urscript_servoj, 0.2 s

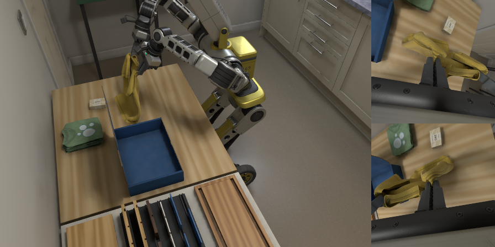R joints 136 27 -101 95 -70 74 74, 468 -40 236, 48 23 -85, -3 -96 -28, 3. L joints 141 38 -106 99 -67 74 68, 466 110 243, 49 -22 -85, 7 -96 28, 3. Torso joints 231. Base. Camera 613 1231 1052, -21 -67 -71, -95 32 -2
servoj([2.3780, 0.4798, -1.7598, 1.6585, -1.2156, 1.2850, 1.2963]) # right
rq_move(247) # right
servoj([2.4670, 0.6575, -1.8537, 1.7276, -1.1675, 1.2970, 1.1927]) # left
rq_move(247) # left
set_torso([0.231])
set_base([0.000, 0.000, 0.0000])

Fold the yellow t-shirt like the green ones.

servoj([2.3880, 0.5136, -1.7637, 1.7427, -1.2029, 1.2885, 1.3702]) # right
rq_move(253) # right
servoj([2.4824, 0.6757, -1.8670, 1.8139, -1.1577, 1.2885, 1.2794]) # left
rq_move(252) # left
set_base([0.000, 0.000, -0.0002])
